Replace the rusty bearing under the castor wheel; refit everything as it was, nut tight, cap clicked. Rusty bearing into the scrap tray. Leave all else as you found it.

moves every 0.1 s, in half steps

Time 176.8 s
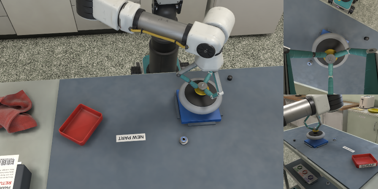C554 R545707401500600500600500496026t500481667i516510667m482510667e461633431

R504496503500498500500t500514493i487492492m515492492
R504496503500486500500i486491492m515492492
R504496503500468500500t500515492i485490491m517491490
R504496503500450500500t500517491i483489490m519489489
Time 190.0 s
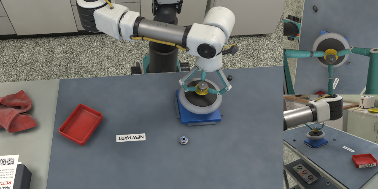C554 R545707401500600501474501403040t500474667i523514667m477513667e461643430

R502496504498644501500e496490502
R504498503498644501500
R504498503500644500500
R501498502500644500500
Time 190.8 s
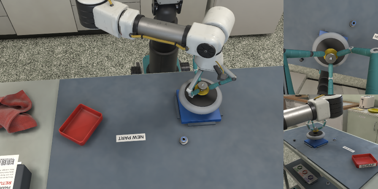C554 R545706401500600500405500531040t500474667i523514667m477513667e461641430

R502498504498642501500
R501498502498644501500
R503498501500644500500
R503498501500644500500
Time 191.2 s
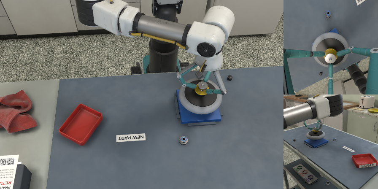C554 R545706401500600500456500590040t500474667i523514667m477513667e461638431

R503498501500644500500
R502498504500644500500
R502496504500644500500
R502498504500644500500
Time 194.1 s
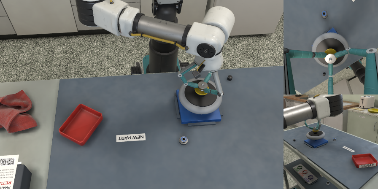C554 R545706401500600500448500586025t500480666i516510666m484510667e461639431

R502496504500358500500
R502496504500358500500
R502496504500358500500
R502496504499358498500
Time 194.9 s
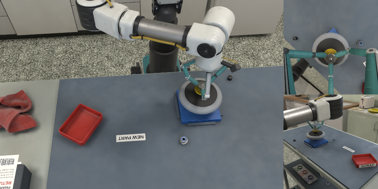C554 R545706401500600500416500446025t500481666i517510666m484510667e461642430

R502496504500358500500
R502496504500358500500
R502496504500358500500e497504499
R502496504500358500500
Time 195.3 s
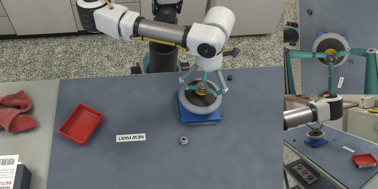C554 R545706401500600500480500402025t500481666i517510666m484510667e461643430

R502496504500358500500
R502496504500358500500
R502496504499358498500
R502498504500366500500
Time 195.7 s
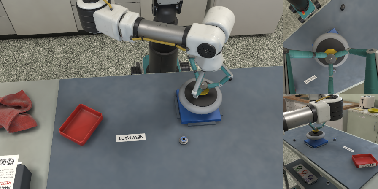C554 R545706401500600500556500417025t500481666i516510666m483510667e461644430

R501498502498402501500i490493494
hold
hold
R501496502500494500500
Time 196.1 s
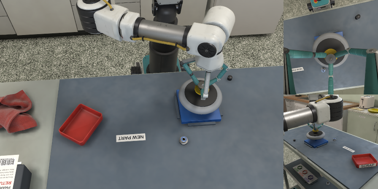C554 R545706401500600500580500440025t500481666i516510666m484510667e461644430

hold
hold
hold
R502498504500504500500t500504498i495496497m505497497
R502498504500512500500t500499500i499500500m501500500
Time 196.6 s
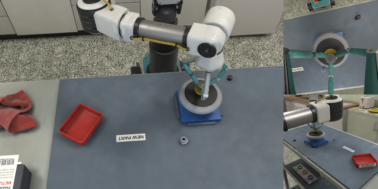C554 R545706401500600500580500440026t500480666i517510666m483510667e461644430

R502498504500528500500i501500500m499500500
R501498502500548500500t500498500i501501500m499500500
R501498502500580500500t500498500i502501500m498500500
R501498502500608500500t500497500i502502500m498501500e496492502
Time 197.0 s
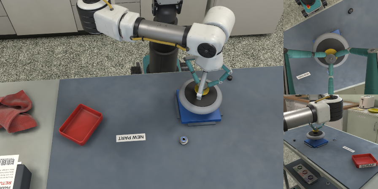C554 R545706401500600500558500419031t500478666i519511667m481511667e461644430

R502498504500628500500t500496500i504503500m495502500
R502496504500638500500t500497501
R502498504500640500500
R501498502500642500500t500499501i501500501
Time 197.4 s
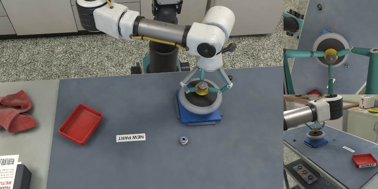C554 R545706401500600500496500400039t500474667i523513667m477513667e461643430

R501498502500642500500
R501498502498642501500
R504498503498640501500
R504498503500640500500
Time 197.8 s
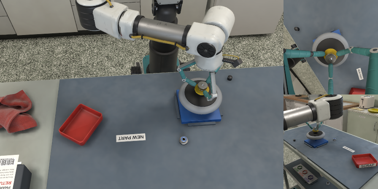C554 R545706401500600500419500441040t500474668i523513668m477513667e461642430

R504498503500640500500
R501498502500642500500
R501498502500642500500e501486502
R501498502500642500500
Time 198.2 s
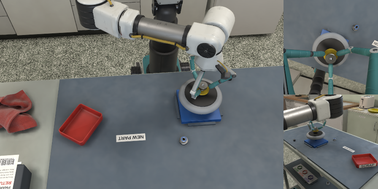C554 R545706401500600500401500517040t500474668i523513668m477513667e461641430

R502496504500642500500
R502498504500642500500
R501498502500640500500
R501498502500640500500
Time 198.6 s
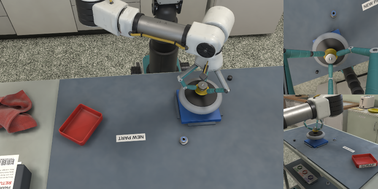C554 R545706401500600500435500576040t500474668i523513668m477513667e461639431

R501498502500640500500
R502498504500642500500
R504498503501642502500
R504498503501642502500
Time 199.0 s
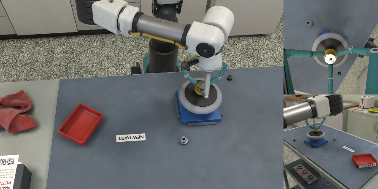C554 R544706401500600500519500598040t500474668i523513668m477513667e460638431

R504496503500642500500
R501498502500642500500
R501498502500642500500e499486503
R501498502500634500500
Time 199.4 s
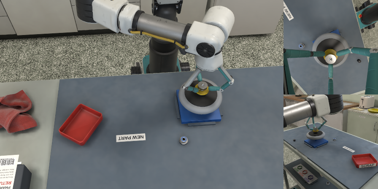C554 R544706401500600500584500555040t500474668i523513668m477513667e461636431

R504498503500596500500
R502498504500554500500
hold
R501498502
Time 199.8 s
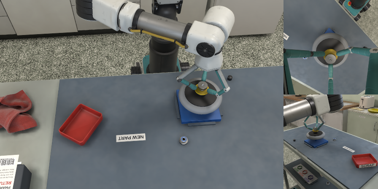C554 R545706401500600500597500525040t500474668i523513668m477513667e461634431

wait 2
R501498502500498500500t500505500i495498500m504498500
R501498502500494500500
R501498502500490500500t500505500i495498500m504498500
R502498504500482500500t500505500i496497500m504498500
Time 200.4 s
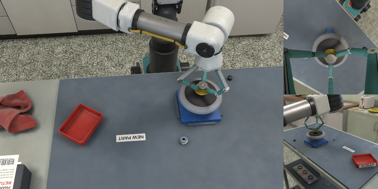C554 R544706401501600500596499526032t500478668i519511668m480511667e461634431

R504498503498466501500t500505500i496497500m504498500
R504498503498444501500t500501500i499499500m501500500
R504498503498414501500t500504497i496497497m504498497
R504498503500388500500t500508495i491494494m509495495
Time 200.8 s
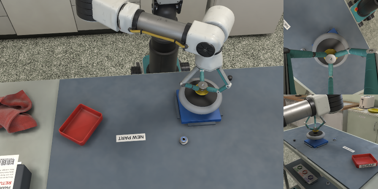C554 R545706401500600500585500552028t500480668i517510668m482510668e461635431

R501498502500370500500t500511494i488493493m512494494
R503496501500364500500i489493494
R502496504498362501500
R502496504498360501500t500509495
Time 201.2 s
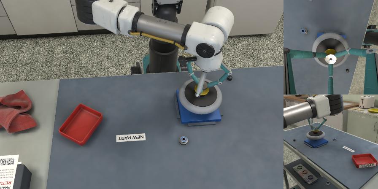C554 R544706401501600500528500596025t500481667i516510667m483510667e460637431

R502496504498360501500m510494495
R502496504500360500500
R502496504500360500500
R502496504500360500500
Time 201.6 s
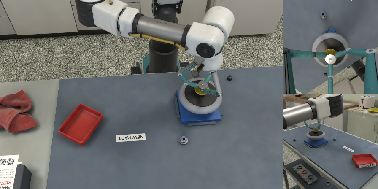C554 R544706400501600500452500588025t500481667i516510667m482509667e460639430

R502496504498360501500
R502496504498360501500e502502499
R502496504498360501500
R502496504500360500500
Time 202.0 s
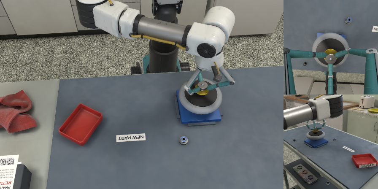C554 R545706400500600500404500528025t500481667i516510667m482509667e461640430

R502496504500360500500
R500496504500360500500
R500496504499362498500
R500496504499362498500
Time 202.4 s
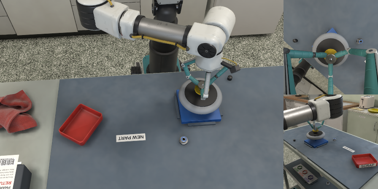C554 R545706401500600500413500451025t500481667i516510667m483510667e461641430

R500496504500360500500
R500496504498360501500
R499496503500360500500
R499496503500360500500
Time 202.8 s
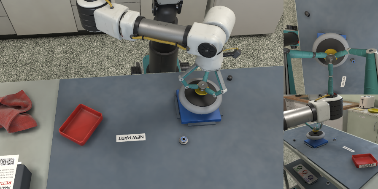C554 R545706401500600500473500404025t500481667i516510667m483510667e461643430

R499496503500360500500i490492494
R501496502500360500500
R501494502500362500500
R501496502500368500500
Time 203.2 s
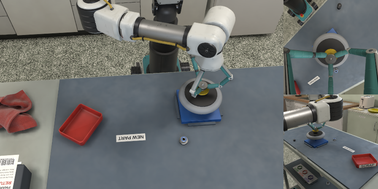C554 R545706401500600500549500413025t500481667i516510667m483510667e461644430

R501496502500404500500
hold
R501496502500480500500
hold
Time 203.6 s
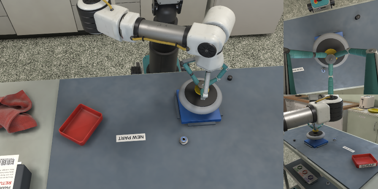C554 R545706401500600500580500440025t500481667i516510667m483510667e461645430

hold
hold
R501496502500504500500t500505498i495496498m506497498
R501496502500510500500t500501500i499500500m501500500
R501496502500528500500t500499500i501500500m499500500e498492501
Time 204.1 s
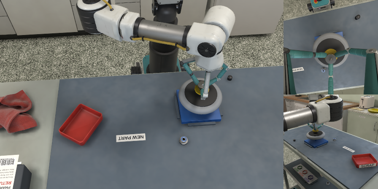C554 R545706401500600500580500440026t500481667i517510667m483510667e461644430

R501496502500548500500t500498499i501501499m498500499
R501496502500578500500t500498499i501501499m498500499
R501498502500606500500t500497500i501502500m498501500
R501498502500624500500t500495501i504503500m496503501
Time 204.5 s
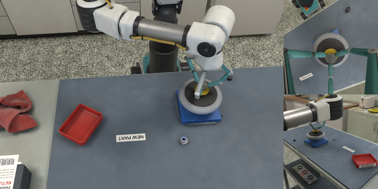C554 R544706401500600500552500415032t500478667i519511667m480511667e461643430

R502498504500634500500m497502501
R504498503500636500500
R504498503500636500500i501500500
R504498503500636500500
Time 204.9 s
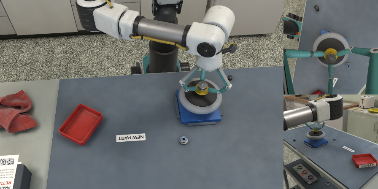C554 R544706401500600500479500402040t500474668i523514668m477513667e461643430

R502498504500636500500
R502498504500638500500
R502498504500638500500
R501498502500638500500
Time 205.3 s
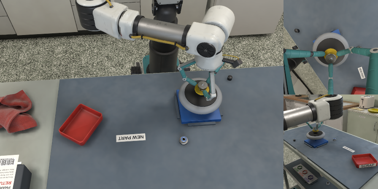C554 R545706401500600500417501445040t500474668i523513668m477513667e461642430

R501498502498636501500e501486502
R501498502498636501500
R502498504500636500500
R504498503500636500500
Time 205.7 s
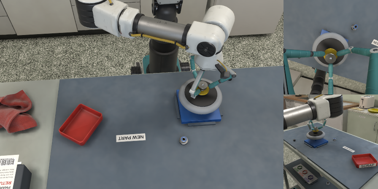C554 R544706401500600500402500518040t500474668i523513668m477513667e461640430

R501498502500636500500
R501498502500636500500
R502496504500638500500
R502498504500638500500
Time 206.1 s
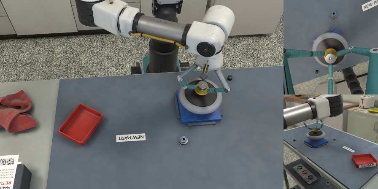C554 R544706401500600500442500581040t500474668i523513668m477513667e460639431

R503498501500638500500
R503498501500636500500
R503498501500636500500e501488502
R501498502500636500500
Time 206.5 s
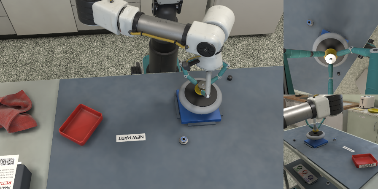C554 R544706401500600500515500599040t500474668i523513668m477513668e461638431

R502498504500636500500
R502498504500636500500
R502498504500630500500
R501496502500594500500
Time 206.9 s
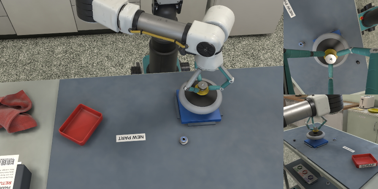C554 R544706401500600500579500561040t500474668i523513668m477513668e461635431

R503496501500554500500
hold
hold
R502498504
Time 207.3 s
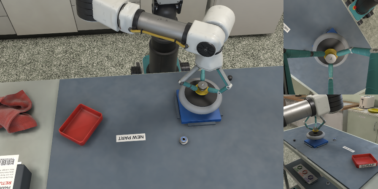C554 R545706400500600500592500540040t500474668i523513668m477513667e461635431

hold
hold
R501498502500496500500t500505500i496497500m504498500
R501498502500494500500
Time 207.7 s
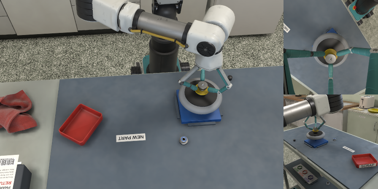C554 R545706401500600500591500541038t500475668i522513668m478513668e461635431

R501498502500490500500t500505500i496497500m504498500
R501498502500484500500t500505500i496498500m504498500
R502498504500466500500t500505500i496498500m504497500
R502498504500444500500t500501500i499500500m501500500
